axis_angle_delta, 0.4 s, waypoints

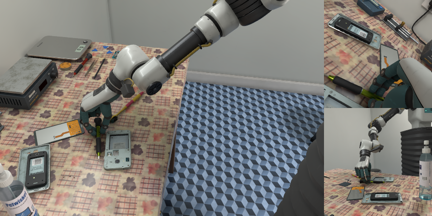R 323 -598 17, 11 10 -99, 88 -47 5, 8, tips 15 35 125, 24 58 125, 6 58 126, -10 41 66, -21 39 60. Camera 508 -36 577, -45 -62 -65, -82 58 1

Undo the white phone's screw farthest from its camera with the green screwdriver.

position: -0.2 0.1 -0.1; rotation: 0.56 0.62 -0.54 0.1; gripper: 0.0; thumb: 0.1 1.7 -0.6; index: -0.2 -0.6 -0.2; middle: 0.0 -0.9 -0.4; ring: 0.0 0.0 -0.2; little: 0.0 0.0 -0.2
